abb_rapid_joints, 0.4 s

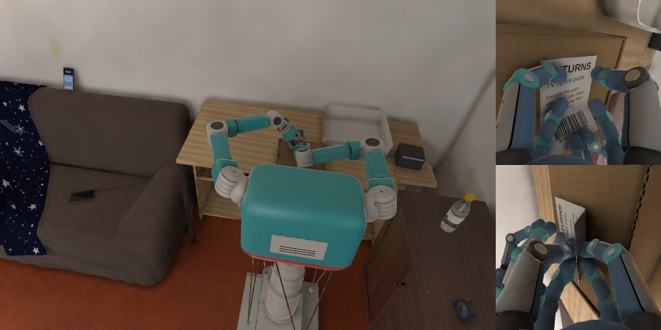R joints 88 22 -80 115 29 -103 -30, 472 5 101, 84 2 -54, -40 70 -59, 8, tips 0 -11 122, 9 0 123, 0 10 122, -11 0 121. L joints 82 43 -70 88 -77 48 21, 540 13 98, 15 -68 -72, 79 -36 50, 38, tips 0 26 123, 25 0 123, 0 -25 123, -27 0 123. Torso joints 383. Base. Camera -766 91 1155, 72 10 -69, 17 -99 2
T_ROB_R: MoveAbsJ [87.9,22.2,-79.8,115.2,29.1,-102.9,-29.9], vmax, fine, tool0;
T_ROB_R: g_MoveTo 7.7;
T_ROB_R: Set_thumb [0.0,-10.7,121.9];
T_ROB_R: Set_index [9.3,0.0,122.6];
T_ROB_R: Set_middle [0.0,10.4,122.2];
T_ROB_R: Set_ring [-11.1,0.0,121.5];
T_ROB_L: MoveAbsJ [81.6,43.1,-69.6,88.0,-76.6,48.5,21.3], vmax, fine, tool0;
T_ROB_L: g_MoveTo 38.0;
T_ROB_L: Set_thumb [0.0,26.3,122.7];
T_ROB_L: Set_index [24.8,0.0,122.8];
T_ROB_L: Set_middle [0.0,-25.1,122.9];
T_ROB_L: Set_ring [-27.3,0.0,123.2];
Set_torso [383.1];
Set_base [0.0,0.0,0.0];

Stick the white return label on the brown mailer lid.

T_ROB_R: MoveAbsJ [87.9,22.3,-79.8,115.3,29.2,-103.0,-29.9], vmax, fine, tool0;
T_ROB_R: g_MoveTo 27.6;
T_ROB_R: Set_thumb [0.0,-19.4,123.0];
T_ROB_R: Set_index [25.1,0.0,122.6];
T_ROB_R: Set_middle [0.0,21.9,123.1];
T_ROB_R: Set_ring [-19.3,0.0,123.4];
T_ROB_L: MoveAbsJ [81.2,43.0,-69.7,87.8,-76.7,48.4,21.0], vmax, fine, tool0;
T_ROB_L: g_MoveTo 48.7;
T_ROB_L: Set_thumb [0.0,26.5,122.8];
T_ROB_L: Set_index [31.2,0.0,124.1];
T_ROB_L: Set_middle [0.0,-35.1,124.9];
T_ROB_L: Set_ring [-27.2,0.0,123.3];
Set_base [-0.1,0.0,0.0];
